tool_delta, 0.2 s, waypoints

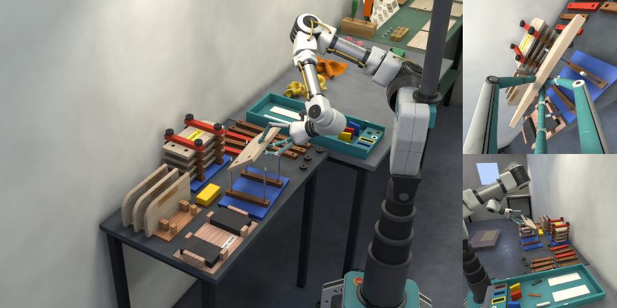R 110 1209 1791, -75 56 34, 50 83 -26, 8, tips 0 -14 194, 3 8 194, -4 8 194. Base. Camera 1437, 0 57 82, 100 0 0

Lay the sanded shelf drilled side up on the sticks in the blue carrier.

R502544527501500500534t500531487i468476478m532476478 B500500500
